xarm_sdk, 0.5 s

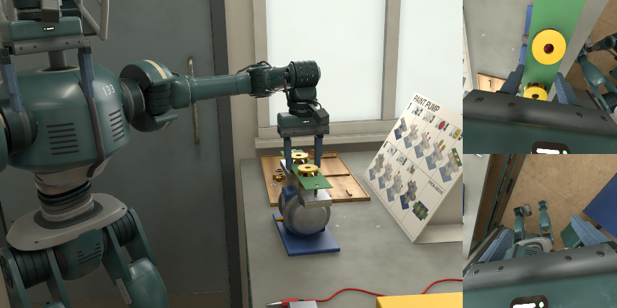R 319 -148 426, 0 0 -100, 0 -100 0, 110. L 419 371 184, -1 0 -100, -63 -77 1, 57. Base. Camera 1057 -465 558, -69 65 -31, 70 71 -6
right.set_servo_cartesian([319.4, -148.2, 425.5, -179.9, 0.0, 0.0])
right.set_gripper_position(850)
left.set_servo_cartesian([418.7, 370.9, 183.6, 179.6, 0.4, -39.3])
left.set_gripper_position(441)
base.move(0.0, 0.0, 0.0)

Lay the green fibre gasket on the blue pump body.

right.set_servo_cartesian([319.5, -148.1, 425.5, -179.9, 0.0, 0.0])
left.set_servo_cartesian([418.5, 371.1, 179.7, 179.5, 1.5, -39.3])
left.set_gripper_position(395)
